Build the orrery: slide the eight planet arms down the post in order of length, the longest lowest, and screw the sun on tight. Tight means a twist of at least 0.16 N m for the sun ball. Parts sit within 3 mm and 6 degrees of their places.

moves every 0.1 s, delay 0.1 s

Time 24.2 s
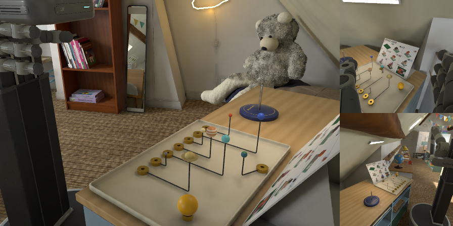C523 R437527396600507501501498400152t500408676i530590678m500590678r470590678e386426409

hold
B500500502
B500500507
B500500514
B500500521
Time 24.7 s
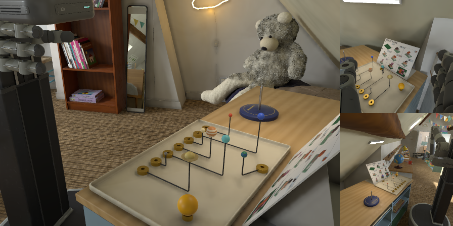C523 R438527397600507503503498400152t500408676i530590678m500590678r470590678e387426409

B500500528
R501500501 B500500535
B500500541
B500500546
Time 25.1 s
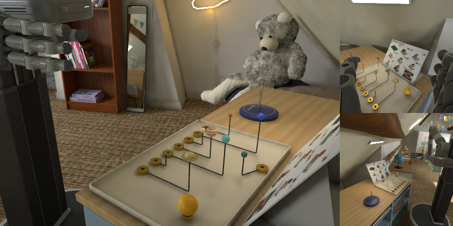C523 R447527402599507512512498401152t500408676i530590678m500590678r470590678e394426410

B500500552
B500500557
B500500562
B500500566
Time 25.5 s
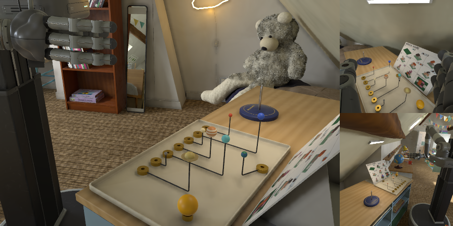C523 R461527414596507528529498404152t500408676i530590678m500590678r470590678e407426413

B500500570
B500500574
B500500576
B500500578
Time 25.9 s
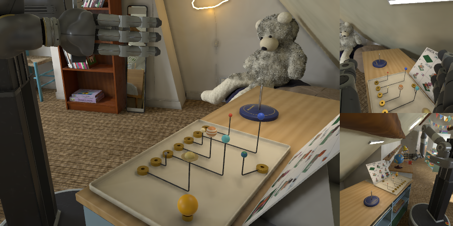C523 R477527434587507549549498413152t500408676i530590678m500590678r470590678e424426420

R500500501 B500500580
B500500582
B500500583
B500500582
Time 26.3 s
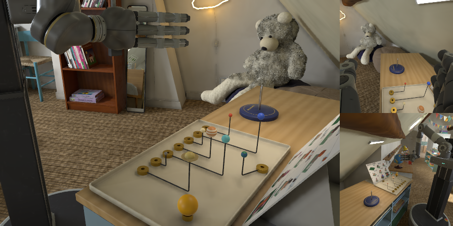C523 R489527460572507569569498428152t500408676i530590678m500590678r470590678e441426432

B500500581
B500500580
B500500579
B500500577
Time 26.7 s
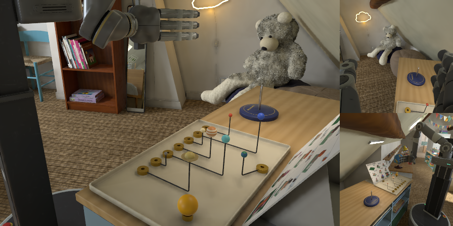C523 R495527487552507585585498448152t500408676i530590678m500590678r470590678e455426449

B500500574
B500500570
B500500565
B500500561
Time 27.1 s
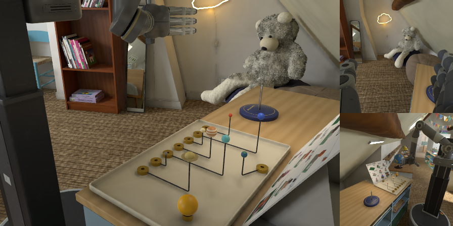C523 R493527513532507594595498468152t500408676i530590678m500590678r470590678e464426467

B500500557
B500500552
B500500546
R501500499 B500500540
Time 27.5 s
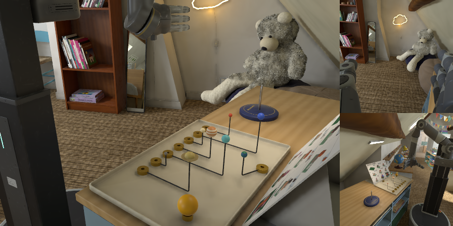C523 R488527533514507599599498486152t500408676i530590678m500590678r470590678e467426485

B500500534
B500500527
B500500520
B500500514
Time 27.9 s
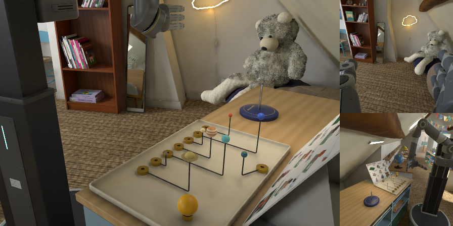C523 R485527541506507600600498494152t500408676i530590678m500590678r470590678e468426491

R500500499 B500500507
B504500501
B516500499
B530500499
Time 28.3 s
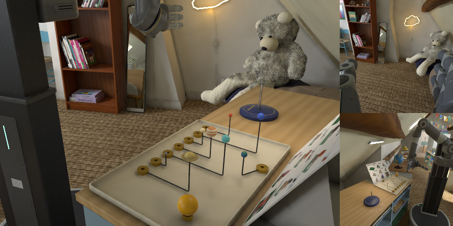C523 R484527544504507600600498496152t500408676i530590678m500590678r470590678e468426494

B543500500
B552500500
B556500500
B556500499
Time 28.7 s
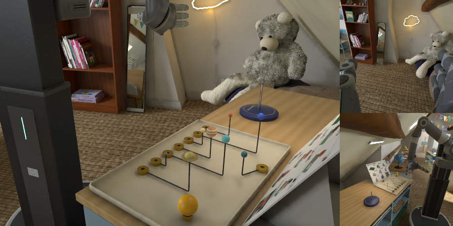C523 R492527563504507600600498496152t500408676i530590678m500590678r470590678e475426510

B552500500
B543500500
R499499499 B531500500
B517500500
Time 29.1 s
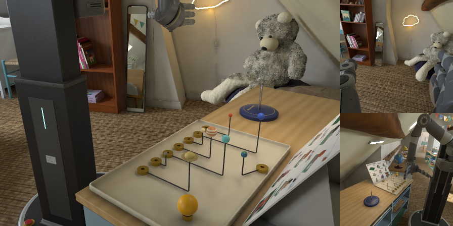C523 R500528583504507600600499496152t500408676i530590678m500590678r470590678e483426531

B505500498
B499500492
B499500482
B500500473
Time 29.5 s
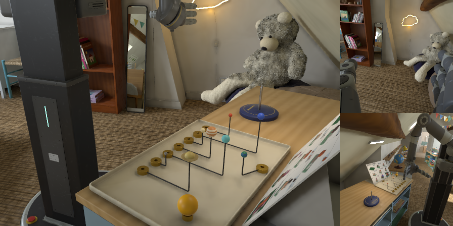C523 R501527583506507600600498494152t500408676i530590678m500590678r470590678e484426534

R501500500 B500500465
B500500457
B500500449
B500500443
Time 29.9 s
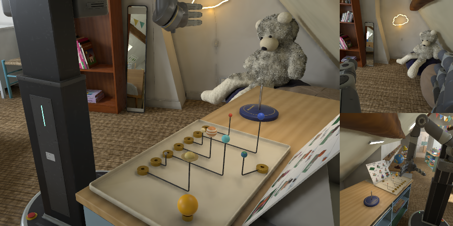C523 R506527571517507598598498483152t500408676i530590678m500590678r470590678e484426525

R500500500 B500500437
B500500432
B500500427
B500500424
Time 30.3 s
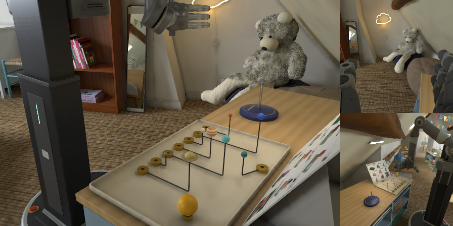C523 R511527548537507593593498463152t500408676i530590678m500590678r470590678e480426509

B500500422
B500500421
B500500421
B500500422
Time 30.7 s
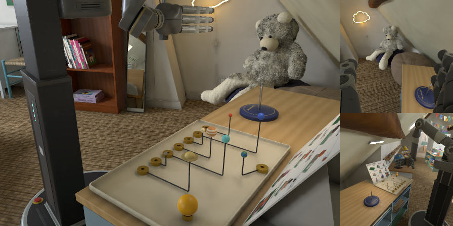C523 R510527521558507581581498442152t500408676i530590678m500590678r470590678e471426491

B500500424
R500500500 B500500426
B500500431
B500500436
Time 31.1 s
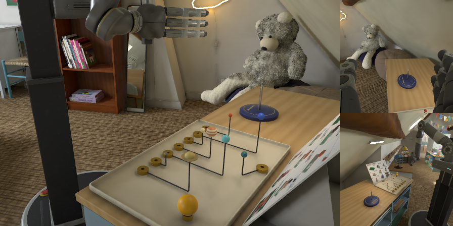C523 R504527496575507565566498425152t500408676i530590678m500590678r470590678e458426475

B500500441
B500500448
R500500501 B500500456
B500500464
